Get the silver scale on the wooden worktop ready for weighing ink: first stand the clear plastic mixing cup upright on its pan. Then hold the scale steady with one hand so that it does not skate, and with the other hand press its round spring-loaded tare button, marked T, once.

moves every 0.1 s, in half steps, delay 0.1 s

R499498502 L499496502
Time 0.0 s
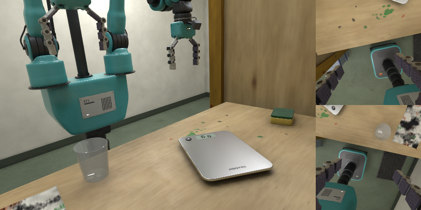C516 R450496385500600500424500436116e387401464 L524518449500600500424500435116e463403515

R501508496498504499500
R503524485495510497500
R505550470489520495500
R510574456486530493500
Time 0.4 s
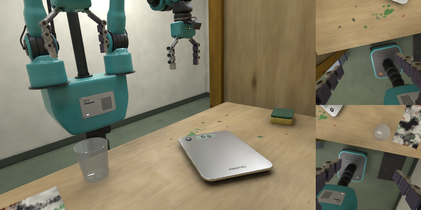C516 R451499384501600499422500438116e387401464 L524518449500600500424500435116e463403515

R513590447482538491500
R514596442480540490500
R512600441479540491500 L499498502
R512602441479540491500
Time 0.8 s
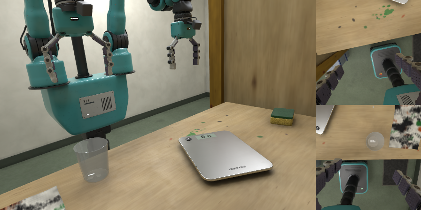C516 R453514375504599488410499456116e392403457 L524518449500600500424500435116e463403515

R512604441481538492500
R512604446484534492500
R511596454487524494500
R506580468493516496500
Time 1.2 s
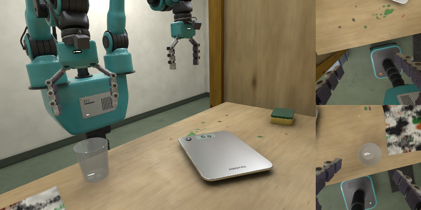C516 R455532365505597477403499476116e401409446 L524518449500600500424500435116e463403515

R503554481497508498500
hold
R498508499
hold
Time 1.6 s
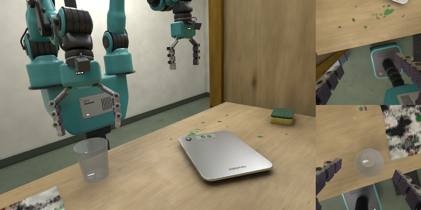C516 R456541361505597475402500481116e407415438 L524518449500600500424500435116e463403515

hold
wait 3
R499494502
hold
R499494502
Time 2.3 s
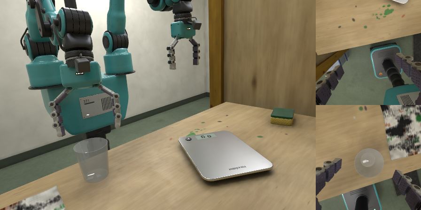C516 R456542361505597475402500481116e407415438 L524518449500600500424500435116e463403515

hold
hold
R499514497
R500534493500500500478
R502552487
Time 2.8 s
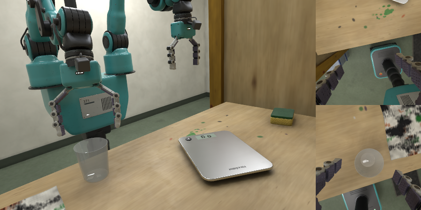C516 R456542361505597475402500481116e407415438 L524518449500600500424500435116e463403515

R501558484
R500552486
R499542490
R501524496
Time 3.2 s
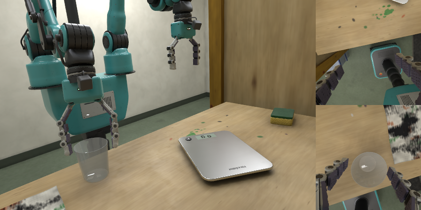C516 R456551359505597475402500481094e411421432 L524518449500600500424500435116e463403515

hold
hold
R499498502500500500477
hold
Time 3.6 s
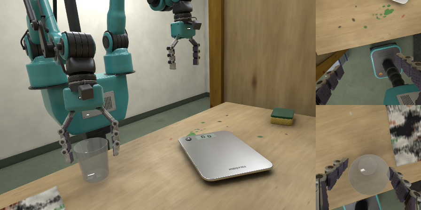C516 R457555358505597475402500481094e412423429 L524518449500600500424500435116e463403515

hold
hold
hold
hold
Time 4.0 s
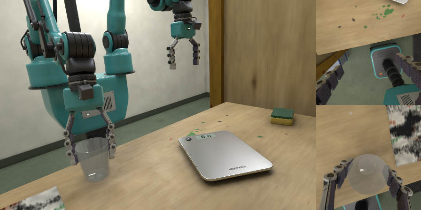C516 R457555358505597475402500481074e412423429 L524518449500600500424500435116e463403515

hold
hold
R503474502 L511506483496504502500
R515450503 L527518463493510507460
R543430507500494500500 L548532433488516511460
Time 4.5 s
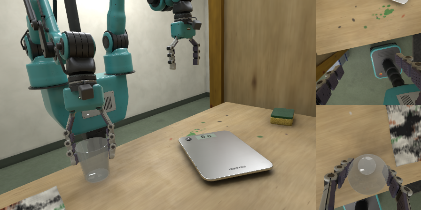C516 R457554358505597475402500481073e412423430 L524519449500600500423500436116e463404515

R576428509498490499500 L565544416483522515460
R607446512498484499500 L573550402481524519460
R624468514498480499500 L575552399479526517460
R635486516500478500500 L575552399479526517460
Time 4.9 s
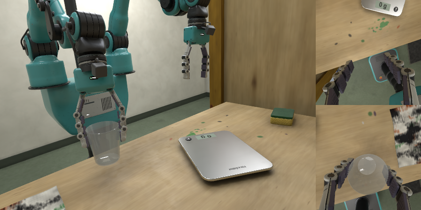C516 R467543359506597475403500477073e412419435 L534525436491599492417489445076e476411504

R638494516500476500500 L577552397479526517460
R638496516500476500500 L575552396479526517460
R638498516498476499500 L577552397479526517471
R637498517499476497500 L575552396479526517500
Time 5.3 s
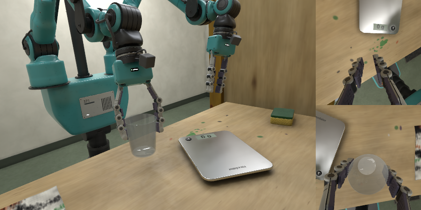C516 R490542361508597476407499464073e421425436 L547535418479596484412474460017e491427492

R637496517499476497500 L572550401479526517500
R635496516499476497500 L560542415481522514500
R634498514499478497500 L547532435483516511500
R627504514499478497500 L528518461488510507500
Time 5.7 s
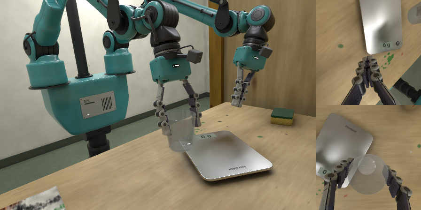C516 R513542364512597477412499452073e431433435 L559544402466591478411461477000e505452482

R616512513499480497500
R588526512499484497500
R555536507
R527530503
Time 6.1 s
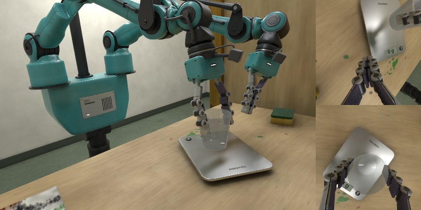C516 R533544366514597479419500442073e441446435 L563546397462589475411457483000e508463480

R509516501
R500504500500498500500
R497498501
hold
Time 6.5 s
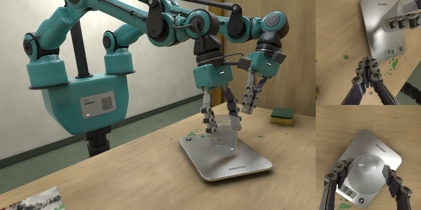C516 R537549366515597479420500440073e443451434 L563546397462589475411457483000e508463480

hold
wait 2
R496496499 L494492501
R494496498 L493492500
hold
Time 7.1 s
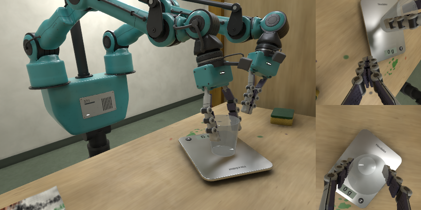C516 R537549366515597479420500440073e443451434 L563546397462589475411457483000e508463480

hold
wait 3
R497502501
R497506501
R497508501
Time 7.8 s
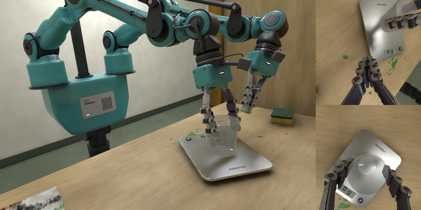C516 R537549366515597479420500440073e443451434 L563546397462589475411457483000e508462480

hold
R497500501
hold
hold
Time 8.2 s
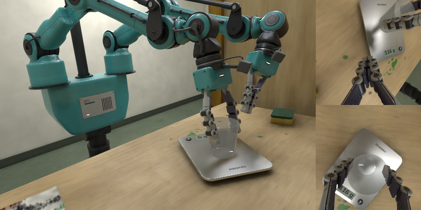C516 R537550366515597479420500440073e444452434 L563546397462589475411457483000e508462480

R497498501500500500527
hold
hold
hold
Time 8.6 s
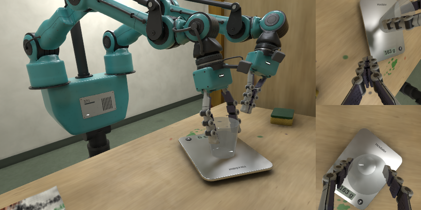C516 R537550366515597479420500440082e444452434 L563546397462589475411457483000e508462480

hold
R497496501
hold
hold
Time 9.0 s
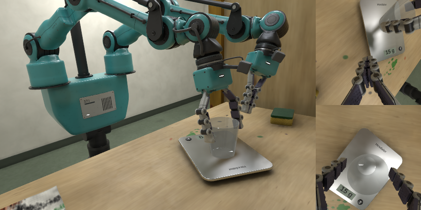C516 R537550366515597479420500440100e444452434 L563546397462589475411457483000e508462480

R496476509
R492454519500502500500
R480432537501510498500
R465426554503520499460
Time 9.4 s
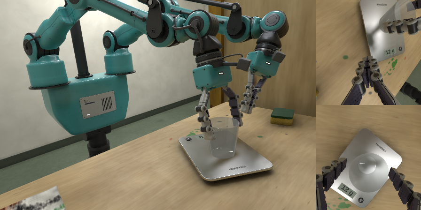C516 R537548367515597479420500440100e443449435 L563546397462589475411457483000e508462480

R451446564506530502460
R443474566507538504460 L494496501
R437500564508544505460 L482502498
R436516561509546504460 L464508493
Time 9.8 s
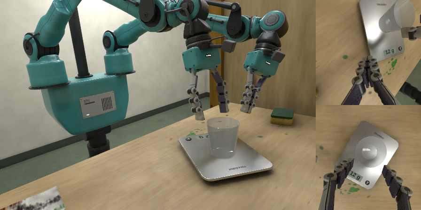C516 R530539377512597480412501452062e438437440 L563546397462589475411457483000e508462480

R441536557508542503460 L438516488
R449554548508536503468 L421526486
R464570534505524503500 L421540486
R479576517503514502500 L434552488
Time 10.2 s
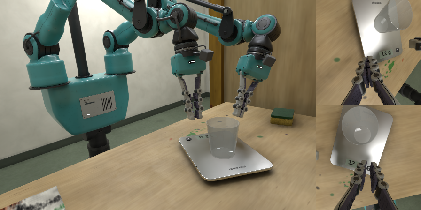C516 R521544386506598482403501475002e437433444 L555549395462589475411457483000e505457479

R490572508 L457554493
R496562502 L474548495
R496538502 L488530500
R497518501
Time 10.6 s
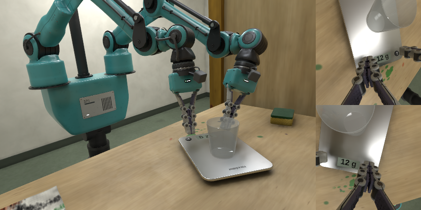C516 R518557388504598483402500481000e440438442 L546558394462589475411458483000e503457477

hold
hold
R497496501
hold
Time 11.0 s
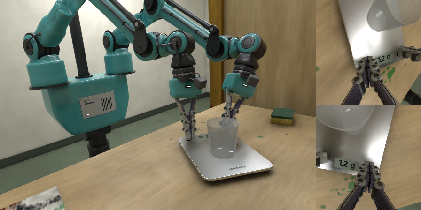C516 R518559388503598483402500481000e441440442 L546560393462589475411457483000e503458477

L497500501
L497504501
L497508501
L497508501
L497506501
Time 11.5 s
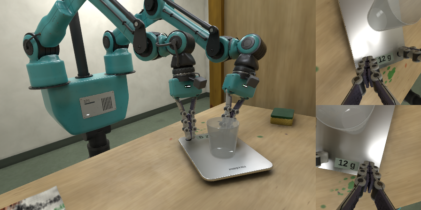C516 R518559389503598483402500481000e441440442 L546560394462589475411457483000e503459476

L497504501
hold
hold
R497500501
R497504501 L497502501
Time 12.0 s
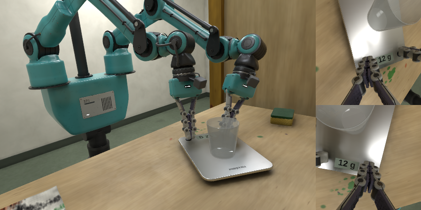C516 R518559388503598483402500481000e441440442 L546560394462589475411457483000e503459476

R497508501
R497508501
R499508502
R499508502
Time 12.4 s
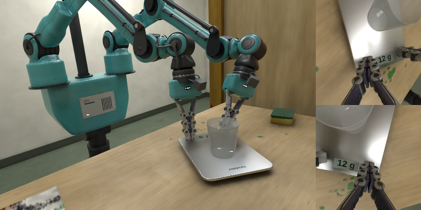C516 R518561388503598483402500481000e441441441 L546560394462589475411457483000e503459476

R499510502
R497498501
hold
hold
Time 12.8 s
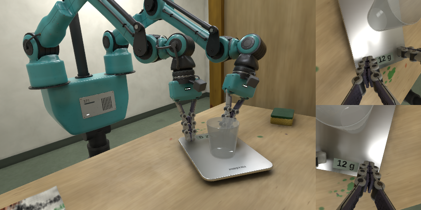C516 R518561388504598483402500481000e442441441 L546560394462589475411457483000e503459476

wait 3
R497476501
R493452503
R481418507
R465396513500500500540
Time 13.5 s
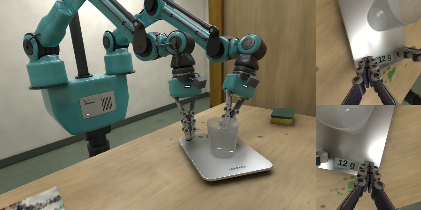C516 R518558389503598483402500481000e441439442 L546560394462589475411457483000e503459476

R446388520500500500540
R434392524500500500540
R438410522500500500540
R450430518500500500540
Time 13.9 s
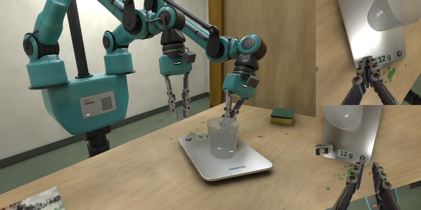C516 R511541391503598483402500481034e431426447 L546560394462589475411457483000e503459476

R469458511500500500540
R484478506500500500540 L497504501
R493492503500500500532
hold
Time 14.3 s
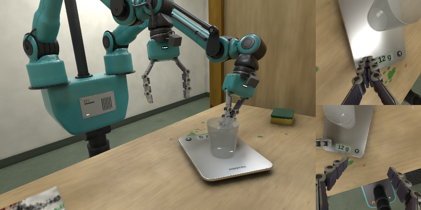C516 R504532394504598483402500481101e424419450 L546560394462589475411457483000e503459476

hold
L497502501
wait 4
R499498502
hold
hold
L499478502
